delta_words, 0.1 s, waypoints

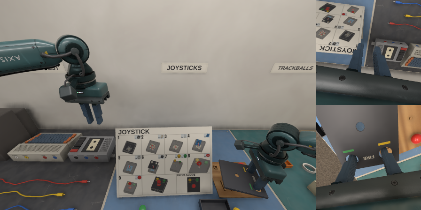R 348 462 253, -1 100 -1, 24 1 97, 48. L -203 247 322, -1 100 0, -100 -1 9, 21. Base. Camera 627, 0 51 86, 100 0 0

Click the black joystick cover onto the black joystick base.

R left 17 down 4 near 7 ccw 15 close 6 L right 0 B500500500
